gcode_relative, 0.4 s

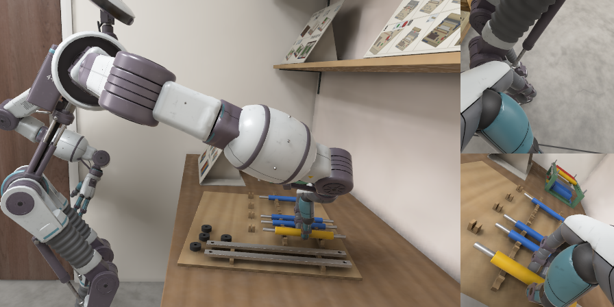R 558 -661 875, 6 11 -99, 46 88 12, 15, tips 22 41 153, 33 76 154, 9 75 154. L -4 354 619, -53 33 -78, -1 92 40, 119, tips 21 14 152, 30 -130 154, 6 -130 154. Base. Camera -14 -1360 1280, 42 88 -23, 91 -42 6

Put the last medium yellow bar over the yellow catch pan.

T1 G91 G1 X34.7 Y60.3 Z34.8 A2.1 B-0.8 C0.9 S0.3
